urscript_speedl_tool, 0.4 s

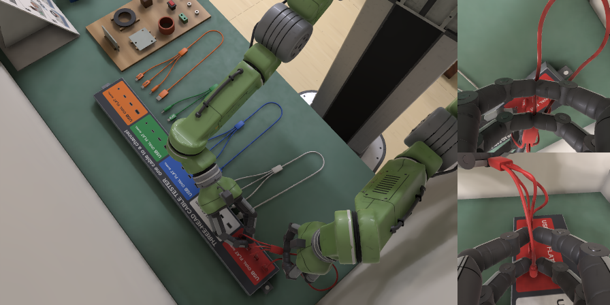R 90 911 147, 51 45 -74, -82 -2 -57, 0, tips 18 -7 145, 18 7 145, -18 9 146, -18 -10 146. L 188 858 108, -18 98 2, -11 0 -99, 0, tips 18 7 132, 18 -4 132, -18 -6 132, -18 6 132. Base. Camera 980, 6 93 36, 100 -6 0

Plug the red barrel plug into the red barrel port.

speedl(in_tool([-0.001, 0.000, 0.006, 0.00, 0.00, 0.00]), a=5) # right
rq_move(255) # right
set_thumb([0.000, 0.068, -0.047]) # right
set_index([0.000, -0.093, -0.074]) # right
set_middle([0.000, -0.095, -0.074]) # right
set_ring([0.000, 0.094, -0.076]) # right
speedl(in_tool([0.000, 0.000, 0.000, 0.00, 0.00, 0.00]), a=5) # left
rq_move(255) # left
set_thumb([0.000, 0.000, 0.000]) # left
set_index([0.000, 0.000, 0.000]) # left
set_middle([0.000, 0.000, 0.000]) # left
set_ring([0.000, 0.000, 0.000]) # left
set_base([0.000, 0.000, 0.000])
